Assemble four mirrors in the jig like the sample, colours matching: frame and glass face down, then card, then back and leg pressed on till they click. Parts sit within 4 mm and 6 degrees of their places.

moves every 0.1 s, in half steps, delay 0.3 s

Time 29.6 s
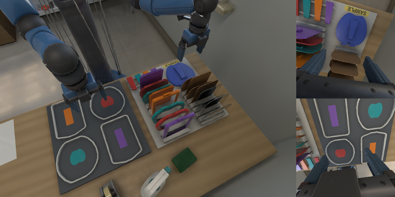C560 R447629318500600500412500453094e396593375 L546629378500600500588500547094e491595431

hold
B502505495
B505518483
B510532469
R509500502 B513539461
B512537464
B508527475
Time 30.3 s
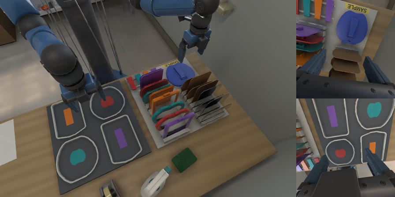C560 R446629317501600500410501457094e398593376 L547629374501600500590499544094e494595430

hold
hold
hold
L484490501
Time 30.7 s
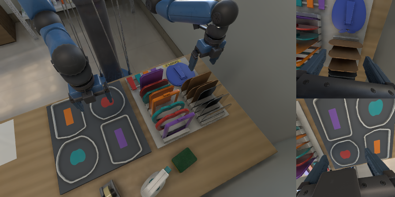C560 R452630317499600500406499465094e406593381 L558631364499600500594501535094e507595423

hold
hold
hold
hold
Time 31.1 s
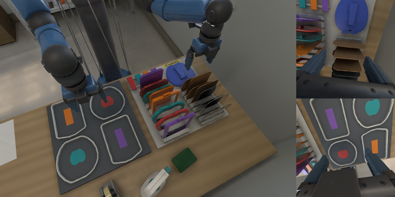C560 R447629317501600500406501465094e406593380 L553628364501600500594499535094e507595423

hold
hold
R486500492505498484460 L490494477500484500460
R482500484510496470460 L491496453500468500460
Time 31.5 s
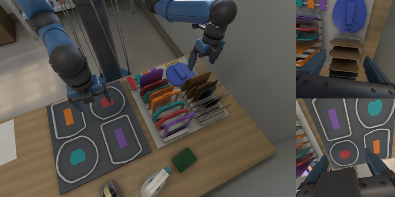C560 R451630317500600500406500465094e406593380 L556630364500600500594500535094e507595423

R477498477512496454460 L490498427500452500460
R471494473515496441460 L485496411500440500500
R460488477514498435460 L477490405501434498460
R453482482513500434471 L472488405501432498460
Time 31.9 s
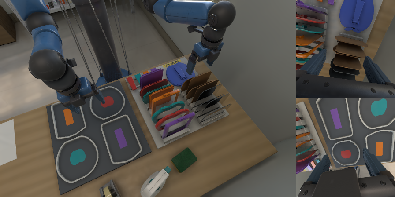C560 R446629315516599505408516463079e403593380 L553629357500600500586500550090e508593420

R452474491509500432500 L468486410500432500472
R452470496505502431500 L467486415500432500500
R454466500504506432500 L465490418500432500500
R453462502503508434500 L462494418498430499500
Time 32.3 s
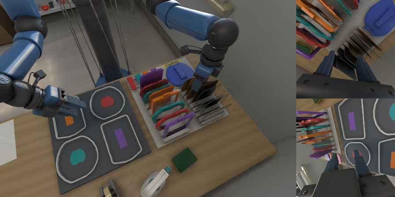C560 R438626310560578514428561466034e391595379 L548627336500600502551498586048e510586406

R451460505501512433500 L457498422498430499500
R447460507498514433500 L453502426498434499500
R447462510496512439500 L453506439496442499500
R452466511497512445500 L460508454496452499500
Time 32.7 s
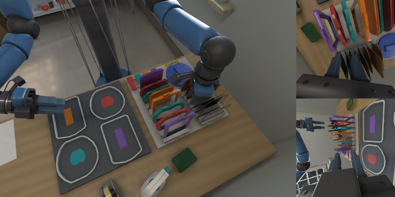C560 R427619310592538511467589470028e382596382 L540626318500600502501498600026e510575392

R466474509498510460500 L475506473497470500500
R482484507499506479500 L490502487498488499500
R495494504499502492500 L498502496500496500500
hold
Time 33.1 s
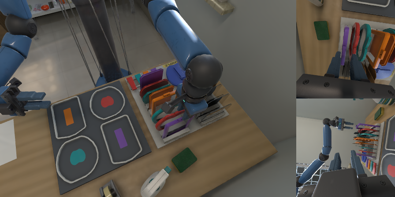C560 R415611312600495501505595469028e377597387 L530627305500600501462499592026e507567382

hold
hold
L499498502
R499498502
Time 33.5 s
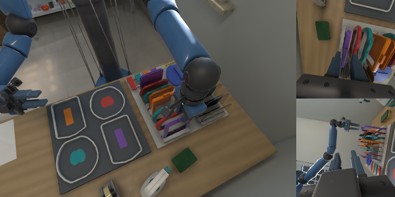C560 R414610312599489499511594468028e377598387 L530628304500600500458500591026e506565380

L500508500
L502522501
L502536501
L500546500
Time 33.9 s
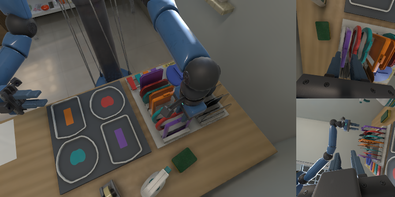C560 R414610312599489500511594468028e377598387 L529628304500600500459500591026e506565381

L500542500
R500500500 L500528500
L500516500
L500506500
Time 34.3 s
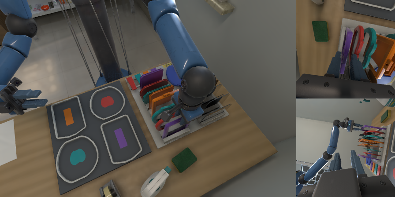C560 R414610312599489500510594468028e377598387 L530636304500600501459499591026e507564380

L500500500498500499474
hold
hold
hold
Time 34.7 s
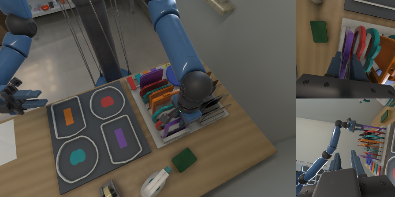C560 R414610312599489500510594468028e377598387 L530639304500600500459500591026e507562378

hold
hold
L499490502
L499472502
